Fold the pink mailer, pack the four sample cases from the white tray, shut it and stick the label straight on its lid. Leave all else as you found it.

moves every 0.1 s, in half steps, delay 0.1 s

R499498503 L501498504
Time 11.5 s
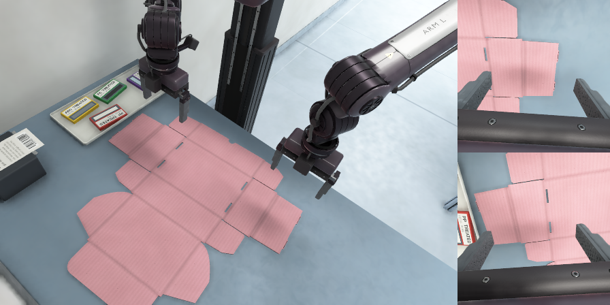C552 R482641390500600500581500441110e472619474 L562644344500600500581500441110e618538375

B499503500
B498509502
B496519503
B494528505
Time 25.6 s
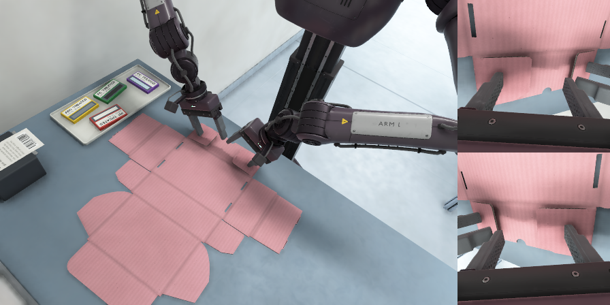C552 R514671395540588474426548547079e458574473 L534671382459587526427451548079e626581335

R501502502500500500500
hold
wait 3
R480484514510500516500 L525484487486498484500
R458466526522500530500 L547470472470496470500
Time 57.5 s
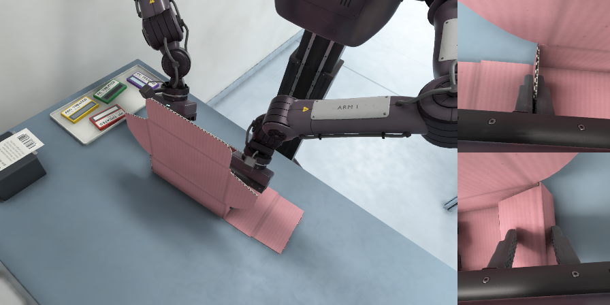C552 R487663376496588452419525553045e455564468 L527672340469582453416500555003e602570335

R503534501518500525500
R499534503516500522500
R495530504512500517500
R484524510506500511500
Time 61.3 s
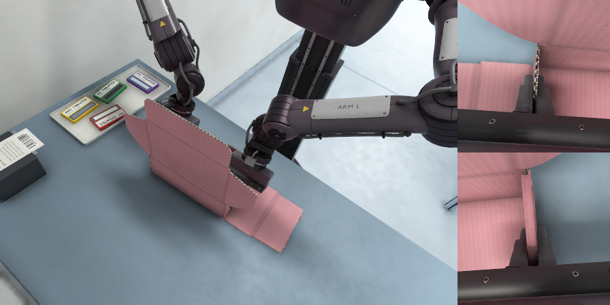C552 R483672378477591464416500555009e456569454 L527672340469582453417500555003e601570335

hold
hold
R504526501501500497511
hold
hold
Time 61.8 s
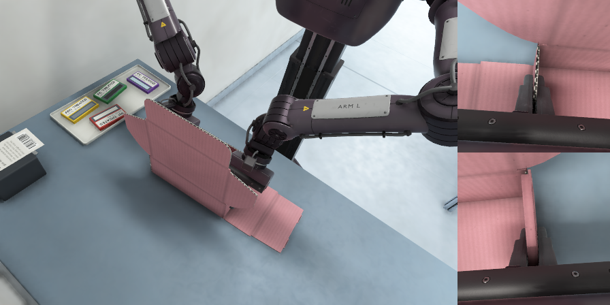C552 R483672378476590464416500555009e457569454 L527672340469582453417500555003e601570335

hold
hold
R499508496
R499510496495502504500
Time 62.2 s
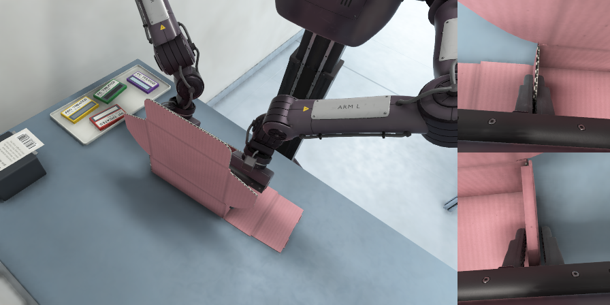C552 R484674378479592466416501554020e457570453 L527672340469582453417500555003e601570335

R499514496
R499520496
R499524496
hold
hold
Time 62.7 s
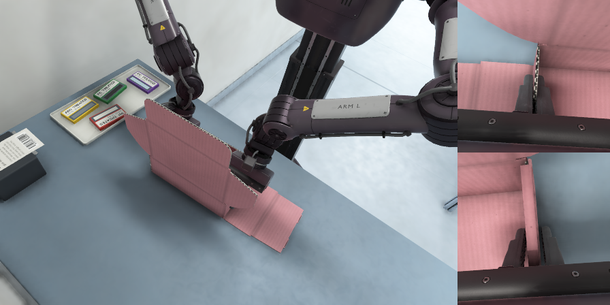C552 R484675378480592467416501554020e457570453 L527672340469582453417500555003e601570335

R496516495
R496504495
R495498493
Re499496498
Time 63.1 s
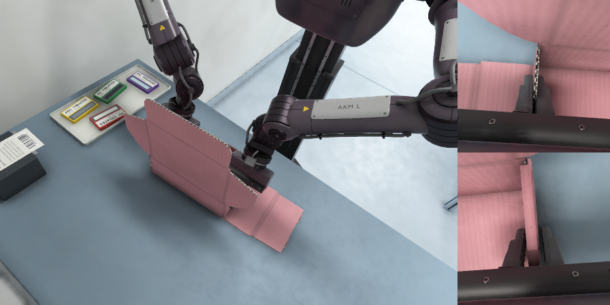C552 R484675378479592467416500554020e457570453 L527672340469582453417500555003e601570335

hold
R499502496
hold
R499504498497502503480
hold
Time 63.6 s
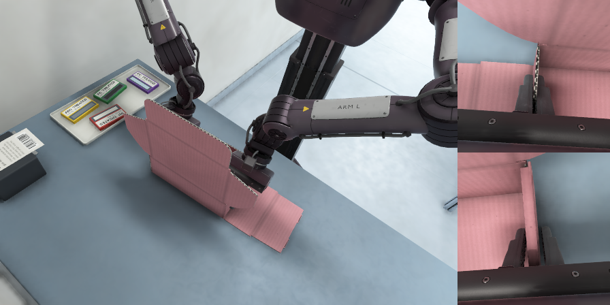C552 R484674378478591466416500555020e457569453 L527672340469582453416500555003e601570335

R501504497496500501500
hold
hold
hold
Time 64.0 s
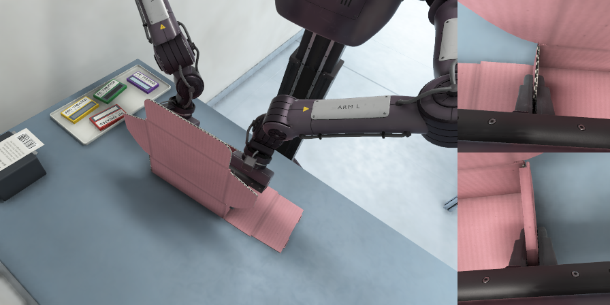C552 R483674378478591466416500555009e457569453 L527672340469582453417500555003e601570335

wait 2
R504502499498500501500 L499502498497500503512
R504500501500500500500 L501500502
R504498501 L508482510
R504498501499500498500 L516464522
L520454527
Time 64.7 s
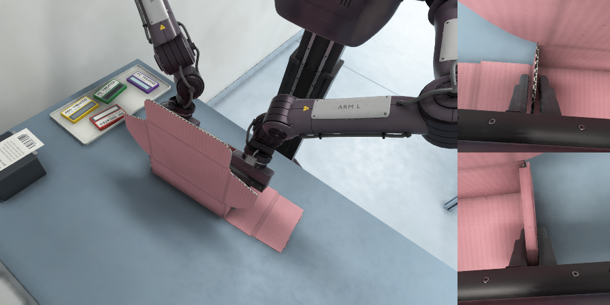C552 R484674378478591466416500555009e457569453 L528671341468582453417500555015e602570334

L521452529
L521454529
L525458521500500500500
R503500501495500493500 L551466488508500505500
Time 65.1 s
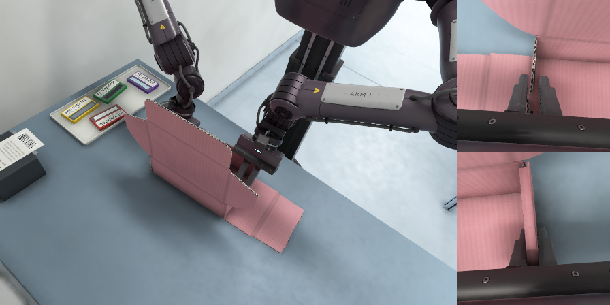C552 R484674378478591466416501555009e457569453 L532660347467581452417499555015e605569333

R501500502491500486500 L580476456519502510500
R501500502490500484500 L595478444524502513500
R503500501490500484500 L597476444524502515500
R501500502490500484500 L593476445525504516500
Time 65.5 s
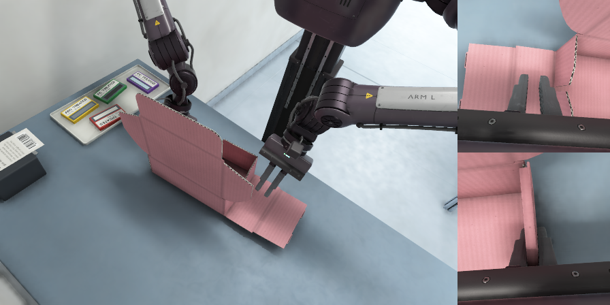C552 R483674378486591461417510554009e456568459 L547654340462584461417488555015e631558329

R499498504491500486500 L588476444525504516500
R497498503493500492500 L588476444523502515500
L583482448520502514500
L552512466514502508500
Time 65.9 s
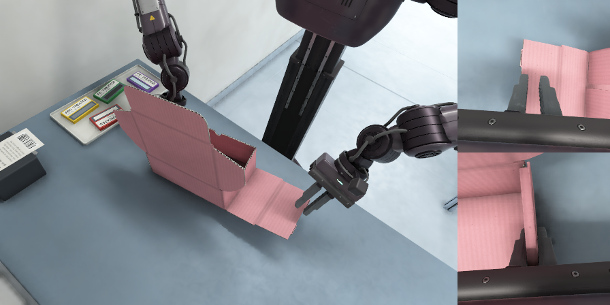C552 R483674379494589455418521553009e455567464 L567649328451585478421468553015e668552342

L512544487e492522496
L489560498
L483560500
L481554501
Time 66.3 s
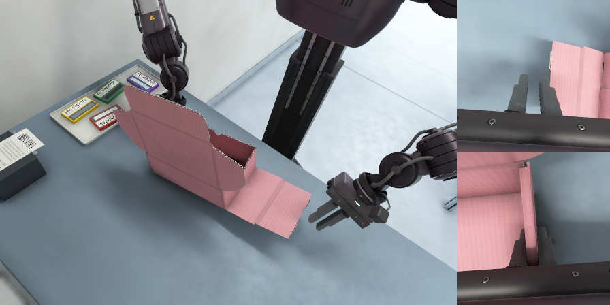C552 R483674379494589456418521553009e455568464 L573656323448584484423462551015e671556345

L480550503
L479534508
L483512511
L487488511
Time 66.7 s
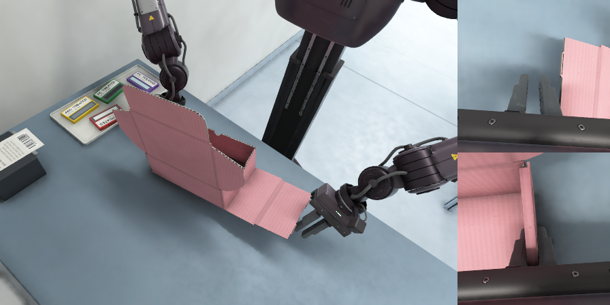C552 R483674378494589455418521553009e455568464 L568667323448584484423463551015e663560340

L489472510
R503498501501500502500 L491468510
R504498501504500505500 L491472510
R504500499505500509500 L486474509
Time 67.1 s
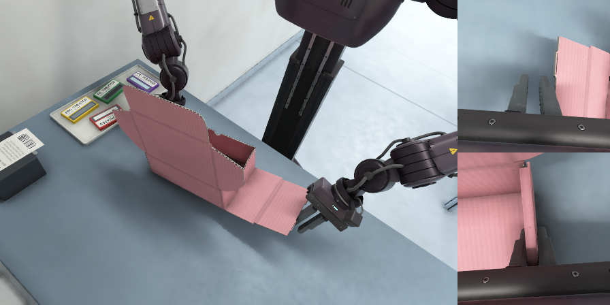C552 R483674379493590456418520554009e455568464 L565663325448584483423463551014e663559340

R504500499506500511500 L485476512
R504500499507500512500 L480478516
R504500499509500514500 L475480520
R502500499509500514500 L470482524
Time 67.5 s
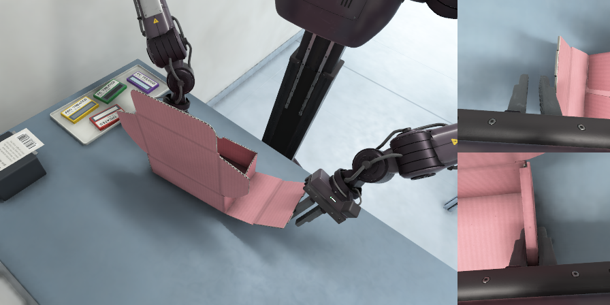C552 R484674378486591461417511555009e456569459 L562658327448584483423463551014e662558339

R503500501507500512500 L467484525
R501500502505500507500 L478490516
hold
L501498502
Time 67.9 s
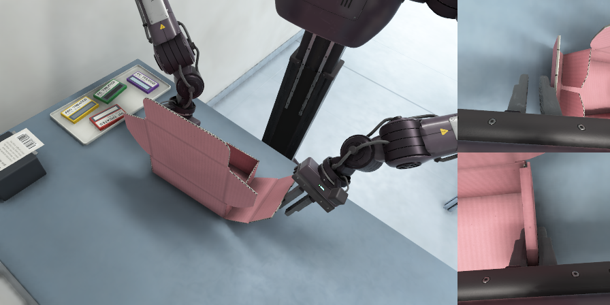C552 R484674378479591466416501555009e457570454 L556655331448584484423463551014e658558337

hold
R501498502501500502500 L499496503501500502531
L492484507501500504500e497492497
L481472513505500507500e492490496
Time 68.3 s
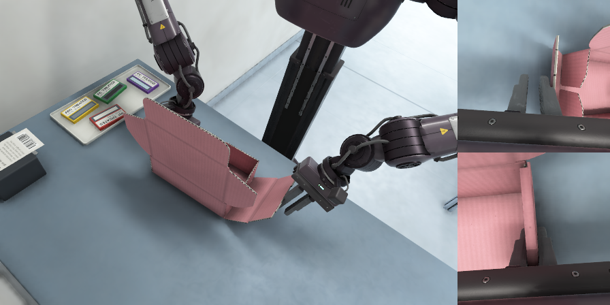C552 R484674378479591466416501555009e457570454 L555654331448584484423462551014e658558337

L468470522508500510500e489494493
R501500502 L457474533509500514500
L450480537511500517500
L450486537511500519500
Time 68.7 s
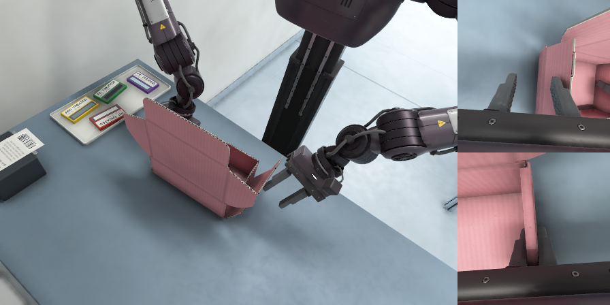C552 R484674378479591466416501555009e457570454 L547648337440580489427452549045e656557336

L456494531511500519500
L461502527513500519500
L470518522509500514500
L476532517505500509500
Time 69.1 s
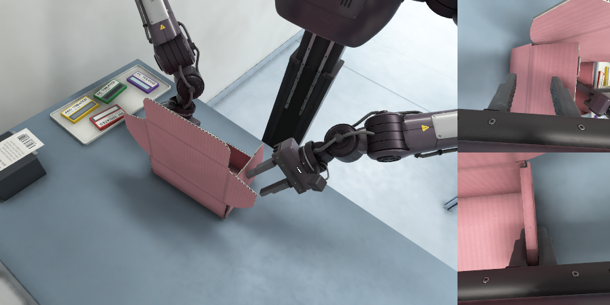C552 R484674378478591466416501555009e457570454 L537648343430571495434438543045e653562335

L480536516504500505500
L481534518500500500500
L478530521493500492500e451514488
L476528522489502483500
